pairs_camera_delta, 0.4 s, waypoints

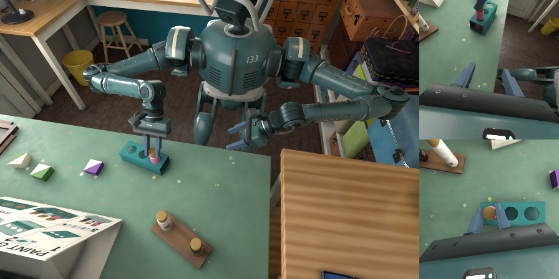R -193 44 744, -11 91 39, -98 -16 12, 27. L 73 -2 739, -74 31 59, 14 -79 59, 60. Base. Camera 725, 1 -59 -81

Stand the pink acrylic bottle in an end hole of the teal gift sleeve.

R: position x=+0 y=+1 z=+1 rotation rx=-0.9 ry=+0.0 rz=+0.0 grip=+11 | L: position x=+1 y=+1 z=+0 | base forward=+0 left=+0 turn_left=+0.0
